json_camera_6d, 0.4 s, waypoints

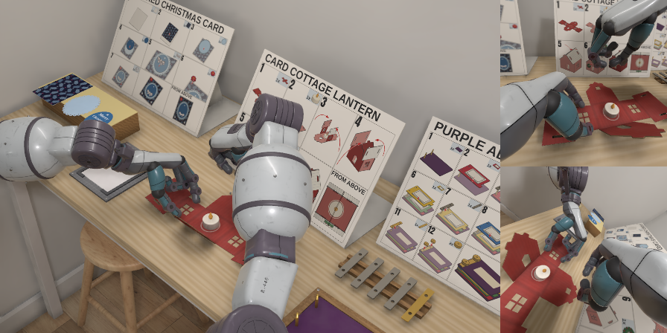R -33 17 1422, 8 67 74, -76 -44 48, 0, tips 24 44 133, 27 73 135, 8 54 93. L -150 85 1462, 45 86 23, -63 49 -61, 26, tips 22 -26 153, 22 -89 155, 9 -55 79. Base. Camera 1006, 0 -78 -63
{"right": {"position": [-0.033, 0.017, 1.422], "rotation": [-0.647, 0.602, -0.467, -0.757, -0.441, 0.482], "gripper": 0.000, "thumb": [0.024, 0.044, 0.133], "index": [0.027, 0.073, 0.135], "middle": [0.008, 0.054, 0.093]}, "left": {"position": [-0.150, 0.085, 1.462], "rotation": [0.638, -0.125, -0.760, -0.627, 0.488, -0.607], "gripper": 0.026, "thumb": [0.022, -0.026, 0.153], "index": [0.022, -0.089, 0.155], "middle": [0.009, -0.055, 0.079]}, "base": [0.000, 0.000, 0.000]}

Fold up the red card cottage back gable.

{"right": {"position": [0.000, 0.047, 1.494], "rotation": [-0.659, 0.533, -0.531, -0.752, -0.438, 0.493], "gripper": 0.008, "thumb": [0.024, 0.038, 0.134], "index": [0.026, 0.078, 0.135], "middle": [0.008, 0.054, 0.093]}, "left": {"position": [-0.150, 0.087, 1.463], "rotation": [0.638, -0.125, -0.759, -0.628, 0.486, -0.608], "gripper": 0.010, "thumb": [0.022, -0.035, 0.152], "index": [0.023, -0.079, 0.153], "middle": [0.009, -0.054, 0.080]}, "base": [0.000, 0.000, 0.000]}
